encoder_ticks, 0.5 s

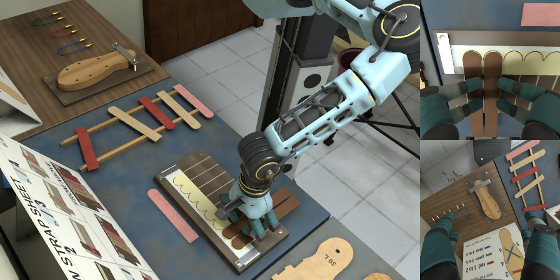R joints 111 16 -93 77 109 -97 -28, 489 -27 1149, 0 0 -100, 0 100 0, 112, tips 19 -66 131, 19 66 131, -19 66 131, -19 -66 131. L joints 64 109 -104 106 88 -52 112, 241 546 840, -1 -1 -100, 44 -90 0, 19, tips 19 17 109, 19 -18 109, -19 -18 109, -19 18 109. Torso joints 743. Base. Camera 475 974 1590, -21 -66 -72, -97 24 6
3306,2226,992,2929,3285,944,1735,112,19,-66,131,19,66,131,-19,66,131,-19,-66,131,2776,3293,870,3256,3051,1459,3324,19,19,17,109,19,-18,109,-19,-18,109,-19,18,109,743,0,0,2048

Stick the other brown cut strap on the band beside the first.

3306,2226,992,2929,3285,944,1735,112,19,-66,131,19,66,131,-19,66,131,-19,-66,131,2778,3227,872,3150,3107,1438,3265,19,19,17,109,19,-18,109,-19,-18,109,-19,17,109,743,0,0,2048
